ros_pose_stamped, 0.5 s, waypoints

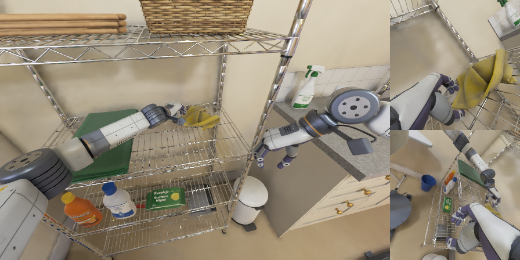R 362 -292 155, -2 -5 -100, 41 91 -5, 36, tips 15 21 125, 24 73 125, 6 72 125, -10 40 66, -21 39 59. L 751 -67 87, 40 -25 -88, -75 46 -48, 46, tips 15 -16 125, 24 -77 125, 6 -78 125, -10 -40 66, -21 -39 60. Base. Head -11 39. Camera 134 -17 507, 76 -15 -63, -20 -98 0
right_pose: {position: {x: 0.3622, y: -0.2921, z: 0.1549}, orientation: {x: -0.211, y: -0.977, z: 0.027, w: 0.004}}
right_gripper: {position: 0.0359}
right_thumb: {thumb_x: 0.0149, thumb_y: 0.0214, thumb_z: 0.1246}
right_index: {index_x: 0.0239, index_y: 0.0725, index_z: 0.1255}
right_middle: {middle_x: 0.0062, middle_y: 0.0722, middle_z: 0.1251}
right_ring: {ring_x: -0.0097, ring_y: 0.0399, ring_z: 0.0660}
right_little: {little_x: -0.0213, little_y: 0.0393, little_z: 0.0593}
left_pose: {position: {x: 0.7512, y: -0.0673, z: 0.0873}, orientation: {x: -0.471, y: 0.847, z: -0.215, w: 0.119}}
left_gripper: {position: 0.0464}
left_thumb: {thumb_x: 0.0149, thumb_y: -0.0162, thumb_z: 0.1247}
left_index: {index_x: 0.0237, index_y: -0.0774, index_z: 0.1254}
left_middle: {middle_x: 0.0064, middle_y: -0.0777, middle_z: 0.1252}
left_ring: {ring_x: -0.0098, ring_y: -0.0401, ring_z: 0.0658}
left_little: {little_x: -0.0215, little_y: -0.0390, little_z: 0.0595}
base: {forward: 0.0000, left: 0.0000, turn_left: 0.000}
head: {pan: -0.201, tilt: 0.680}

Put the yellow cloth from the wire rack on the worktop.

right_pose: {position: {x: 0.3621, y: -0.2920, z: 0.1548}, orientation: {x: -0.211, y: -0.977, z: 0.027, w: 0.004}}
right_gripper: {position: 0.0362}
right_thumb: {thumb_x: 0.0150, thumb_y: 0.0212, thumb_z: 0.1246}
right_index: {index_x: 0.0239, index_y: 0.0728, index_z: 0.1255}
right_ring: {ring_x: -0.0098, ring_y: 0.0399, ring_z: 0.0660}
right_little: {little_x: -0.0207, little_y: 0.0390, little_z: 0.0586}
left_pose: {position: {x: 0.7518, y: -0.0679, z: 0.0841}, orientation: {x: -0.471, y: 0.847, z: -0.215, w: 0.120}}
left_thumb: {thumb_x: 0.0151, thumb_y: -0.0162, thumb_z: 0.1246}
left_index: {index_x: 0.0237, index_y: -0.0775, index_z: 0.1254}
left_middle: {middle_x: 0.0064, middle_y: -0.0778, middle_z: 0.1252}
left_ring: {ring_x: -0.0098, ring_y: -0.0401, ring_z: 0.0659}
left_little: {little_x: -0.0208, little_y: -0.0388, little_z: 0.0592}
